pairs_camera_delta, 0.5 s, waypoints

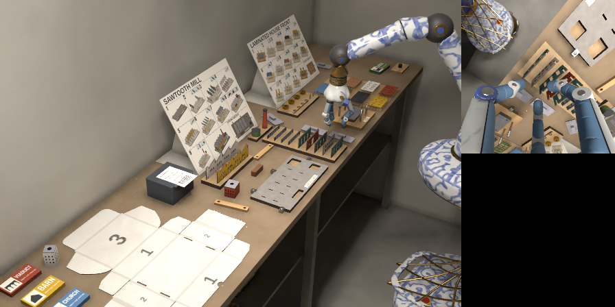R 377 -121 2187, 1 85 53, -94 -17 29, 39, tips 0 -32 147, 22 13 147, -22 13 147. Base. Camera 1180, -1 -85 -53

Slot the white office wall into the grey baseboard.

position x=-13 y=+34 z=+11 rotation rx=+0.2 ry=+10.0 rz=+6.5 grip=-21 thumb thumb_x=+0 thumb_y=+14 thumb_z=-3 index index_x=-12 index_y=-7 index_z=-5 middle middle_x=+12 middle_y=-7 middle_z=-5
